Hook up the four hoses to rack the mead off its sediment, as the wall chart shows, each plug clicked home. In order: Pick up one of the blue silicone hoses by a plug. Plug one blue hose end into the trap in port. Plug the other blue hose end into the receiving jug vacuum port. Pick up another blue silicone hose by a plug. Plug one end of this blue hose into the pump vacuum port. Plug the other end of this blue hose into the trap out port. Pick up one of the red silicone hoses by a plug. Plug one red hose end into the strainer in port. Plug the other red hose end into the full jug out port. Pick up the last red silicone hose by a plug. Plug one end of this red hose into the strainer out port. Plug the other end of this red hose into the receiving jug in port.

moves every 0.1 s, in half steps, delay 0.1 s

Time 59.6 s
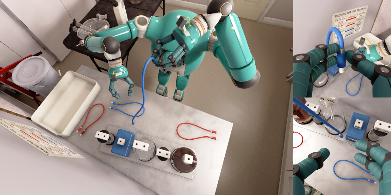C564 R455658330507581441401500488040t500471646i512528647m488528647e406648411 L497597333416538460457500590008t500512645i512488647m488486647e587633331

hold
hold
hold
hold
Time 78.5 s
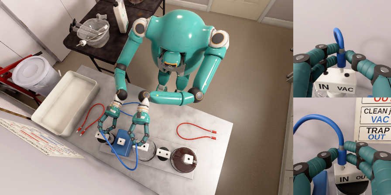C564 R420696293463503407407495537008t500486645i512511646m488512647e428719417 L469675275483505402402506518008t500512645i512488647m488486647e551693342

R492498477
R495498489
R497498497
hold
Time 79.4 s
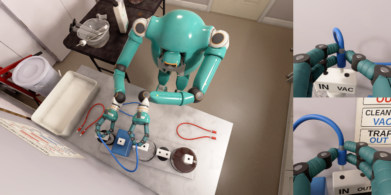C564 R418696289463503407407495537008t500486645i512511646m488512647e429716413 L469675275483505402402506518008t500512645i512488647m488486647e551693342

R503516505
R502512501
R500510500
R498508499
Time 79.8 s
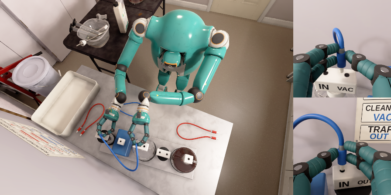C564 R419699290463503407407495537008t500486645i512511646m488512647e430718415 L469675275483505402402506518008t500512645i512488647m488486647e551693342

R497506497
R499506496
R499504498
R499506498
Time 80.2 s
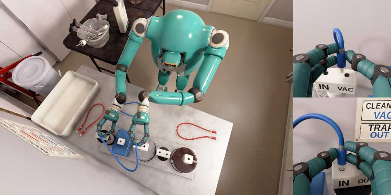C564 R419700289463503407407495537008t500486645i512511646m488512646e430719415 L469675275483505402402506518008t500512645i512488647m488486647e551693342

R500508500
R500506500
R500506500
hold
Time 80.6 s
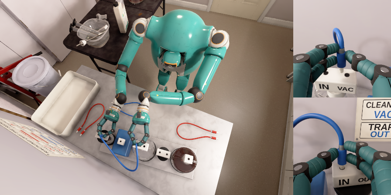C564 R419701289463503407407495537008t500486645i512511646m488512646e431719415 L469675275483505402402506518008t500512645i512488647m488486647e551693342

hold
R498506499t500525487i500481491m500479491
R498512499t500537475i500470483m500469483
R500516500t500541468i500466478m500464478
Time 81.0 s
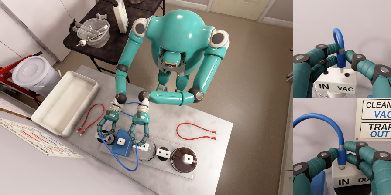C564 R419701289463503407407495537008t500487645i512511646m488512646e431719415 L469675275483505402402506518008t500512645i512488647m488486647e551693342

R498522501t500541468
R498524499i500466478
R498526499
R496532499
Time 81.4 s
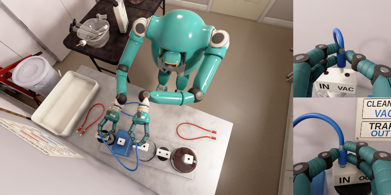C564 R419702289463501407407495537006t500488644i512511646m488513646e432720415 L470675275483505402402506518008t500512645i512488647m488486647e551693342

R496538499
R496540499
R496544499
R495538497
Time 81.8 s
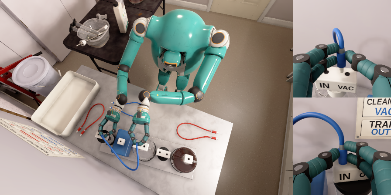C564 R419704290463500407407495537006t500488643i512511646m488513647e433721416 L470675275483506402402506518008t500512645i512488647m488486647e551693342

R495542497
R493544498
R493546498
hold
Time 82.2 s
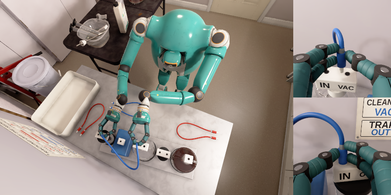C564 R419704290463499407407495537006t500488643i512511646m488513647e434722416 L470675276483505402402506518008t500512645i512488647m488486647e551693342

hold
R495534495
R495524495
R495520495
R495518495
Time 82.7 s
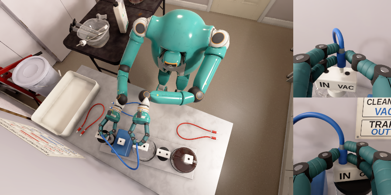C564 R419704290463500407407495537006t500489643i512511646m488513647e434722416 L470675275483506402402506518008t500512645i512488647m488486647e551693342

hold
hold
hold
hold
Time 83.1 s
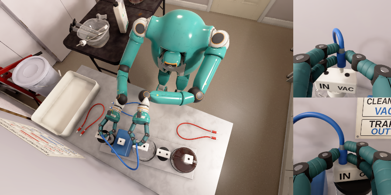C564 R419704290463501407407495537006t500489643i512511646m488513647e433722416 L470674275483505402402506518008t500512645i512488647m488486647e551693342

hold
hold
R495512495
R495506495
R495502495
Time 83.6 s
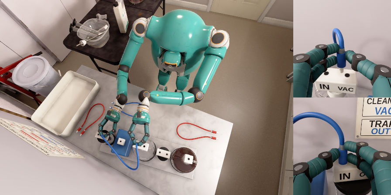C564 R419704290463502407407495537006t500489643i512511646m488513647e433722416 L470674275483505402402506518008t500512645i512488647m488486647e551693342

R495502495
hold
R495502495
hold
